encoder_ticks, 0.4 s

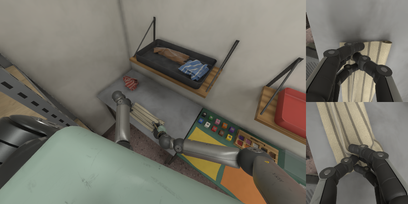R joints 46 13 -112 90 7 -50 140, 432 129 44, 53 42 -74, 81 -51 29, 0, tips 0 -6 145, 23 -6 144, 0 10 149, -23 -1 144. L joints 10 -10 34 89 24 -81 106, 499 397 43, 25 -5 -97, 93 -28 25, 0, tips 0 1 143, 23 4 144, 0 -13 151, -23 2 144. Torso joints 853. Base. Head 23 54. Camera 121 29 830, 53 22 -81, 39 -92 0
2572,2201,779,3068,2128,1476,3640,0,0,-6,145,23,-6,144,0,10,149,-23,-1,144,2164,1937,2435,3064,2316,1126,3253,0,0,1,143,23,4,144,0,-13,151,-23,2,144,853,0,0,2048,2307,2667

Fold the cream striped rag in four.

2581,2202,772,3072,2124,1475,3652,0,0,6,139,23,-7,144,0,-3,144,-23,-2,144,2164,1939,2433,3065,2317,1123,3254,0,0,-9,138,23,5,143,0,5,144,-23,2,144,852,0,0,2048,2305,2666
